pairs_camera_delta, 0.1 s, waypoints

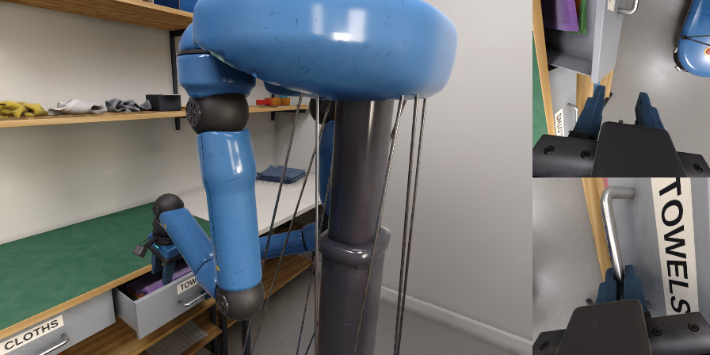R -213 417 1154, -61 74 29, -65 -67 36, 12. L -301 278 925, -21 89 40, 75 41 -52, 42. Base. Camera 1383, 1 -97 -25

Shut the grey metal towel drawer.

R: position x=-38 y=-7 z=+28 rotation rx=+2.9 ry=-0.4 rz=+3.5 grip=-12 | L: position x=-1 y=+0 z=+1 rotation rx=-0.3 ry=+0.0 rz=-0.3 | base forward=+0 left=-1 turn_left=+0.0
